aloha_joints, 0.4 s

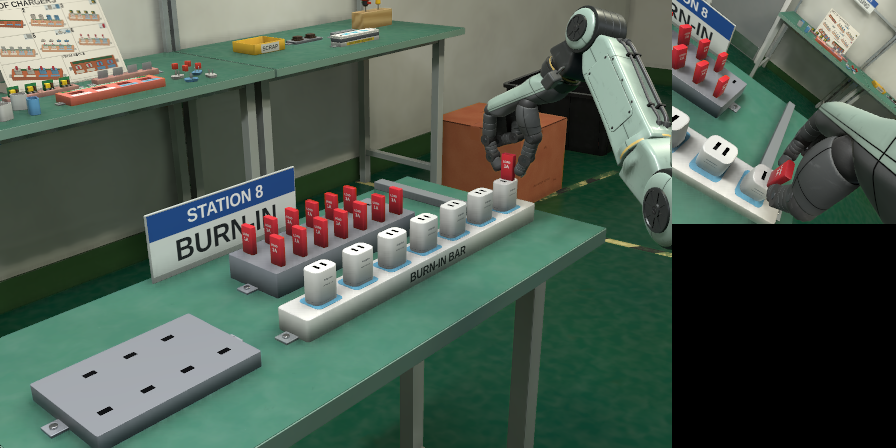R joints 56 4 122 21 -94 -28, 413 -328 111, 1 0 -100, 94 -35 1, 13, tips 19 35 148, 20 79 150, 8 54 76, -13 51 67. Torso joints 677. Camera 119 976 540, 40 -84 -38, -91 -42 -3
[0.970, 0.077, 2.126, 0.362, -1.634, -0.481, 0.11, 0.019, 0.035, 0.148, 0.020, 0.079, 0.150, 0.008, 0.054, 0.076, -0.013, 0.051, 0.067, 0.677]

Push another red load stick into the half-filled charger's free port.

[0.968, 0.114, 2.168, 0.364, -1.707, -0.452, 0.15, 0.019, 0.031, 0.148, 0.020, 0.081, 0.150, 0.008, 0.052, 0.085, -0.013, 0.048, 0.076, 0.677]
